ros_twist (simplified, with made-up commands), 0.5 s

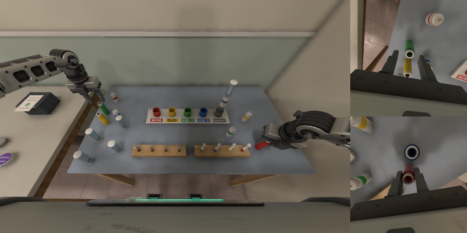R 317 -392 65, 19 -10 -98, -44 -90 0, 27. L 519 393 108, 0 0 -100, 14 -99 0, 46. Base. Head 0 54. Camera 113 0 536, 58 0 -81, 0 -100 0

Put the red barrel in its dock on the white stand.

right_twist: {linear: {x: 0.030, y: 0.104, z: 0.091}, angular: {x: 0.00, y: 0.00, z: 0.10}}
right_gripper: {position: 0.019}
left_twist: {linear: {x: 0.000, y: 0.000, z: 0.000}, angular: {x: 0.00, y: 0.00, z: 0.00}}
left_gripper: {position: 0.046}
cmd_vel: {linear: {x: 0.000, y: 0.000}, angular: {z: 0.000}}
head: {pan: 0.00, tilt: 0.00}
